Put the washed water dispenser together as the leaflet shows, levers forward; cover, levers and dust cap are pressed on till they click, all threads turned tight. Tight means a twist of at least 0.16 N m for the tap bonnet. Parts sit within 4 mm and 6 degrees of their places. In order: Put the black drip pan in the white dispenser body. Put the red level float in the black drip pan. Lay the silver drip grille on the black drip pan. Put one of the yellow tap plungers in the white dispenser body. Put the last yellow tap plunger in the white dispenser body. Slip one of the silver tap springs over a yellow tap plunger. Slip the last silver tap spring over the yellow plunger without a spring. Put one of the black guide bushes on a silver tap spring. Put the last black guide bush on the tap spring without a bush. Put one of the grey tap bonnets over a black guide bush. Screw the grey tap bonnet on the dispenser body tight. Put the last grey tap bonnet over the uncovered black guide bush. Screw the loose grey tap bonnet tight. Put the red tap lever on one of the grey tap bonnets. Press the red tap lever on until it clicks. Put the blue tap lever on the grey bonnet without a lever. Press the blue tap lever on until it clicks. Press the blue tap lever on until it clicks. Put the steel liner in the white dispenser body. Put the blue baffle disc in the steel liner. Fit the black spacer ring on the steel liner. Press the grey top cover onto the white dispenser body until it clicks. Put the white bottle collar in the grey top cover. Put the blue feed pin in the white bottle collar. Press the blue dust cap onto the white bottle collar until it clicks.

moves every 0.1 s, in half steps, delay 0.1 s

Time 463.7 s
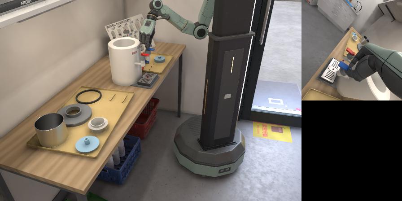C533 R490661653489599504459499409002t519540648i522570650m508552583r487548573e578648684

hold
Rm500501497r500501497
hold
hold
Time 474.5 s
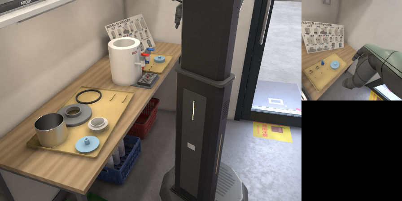C533 R538636687474597501502499600056t520505648i519607650m508552590r487548580e576640596

B501501504
B500501510
B500501516
B500501522
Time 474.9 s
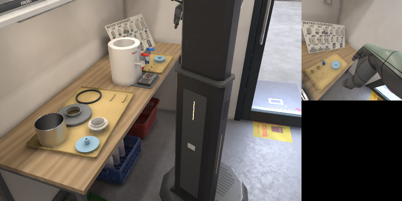C533 R536636687474597501500499600056t520505648i519607650m508552590r487548580e575640596

B500501526
R500500500 B500501530
B500501534
B500501539
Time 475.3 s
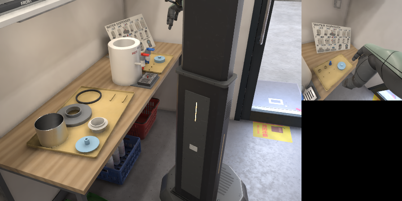C533 R524636683474597499492499600056t520505648i519607650m508552590r487548580e570640596

B500501543
R498500500 B500501547
B499501550
B499501553
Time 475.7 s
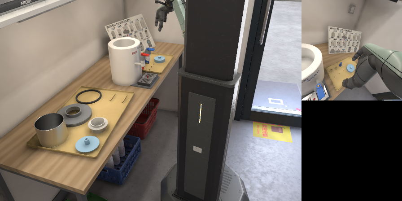C533 R505636675475597495479499598056t520505648i519607650m508552590r487548580e563640594

B500501557
B500501559
R500500500 B499501561
B499501563
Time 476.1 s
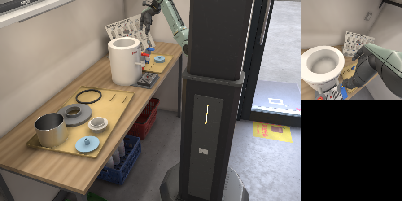C533 R482636661476597491462499593056t520505648i519607650m508552590r487548580e553640591

B499501566
B499501567
R500500498 B499501568
R500500498500498500500 B499501569
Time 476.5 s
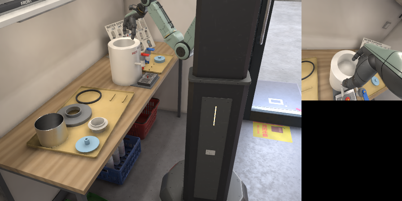C533 R459636639478597486444499583056t520505648i519607650m508552590r487548580e542640585

B499501569
B499501569
B500501569
B500501568
